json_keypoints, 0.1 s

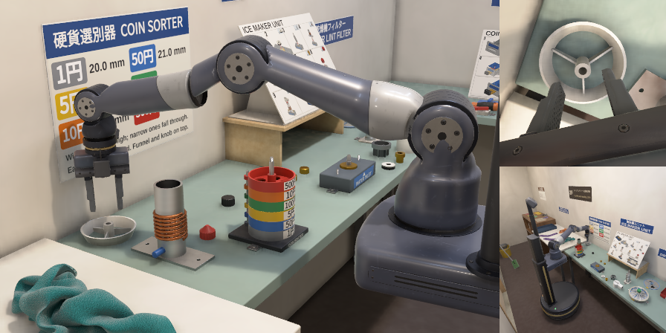R 730 102 76, 0 0 -100, -79 -61 0, 46. Base. Camera -88 1067 586, 41 -85 -33, -90 -44 -1
{"arm": {"points": [730.7, 102.3, 195.9, 756.6, 122.5, 75.8, 704.4, 81.9, 76.0]}, "base": [0.0, 0.0, 0.000]}

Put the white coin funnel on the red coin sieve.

{"arm": {"points": [730.7, 102.4, 179.1, 756.4, 122.6, 59.0, 704.2, 82.0, 59.2]}, "base": [0.0, -0.1, 0.000]}
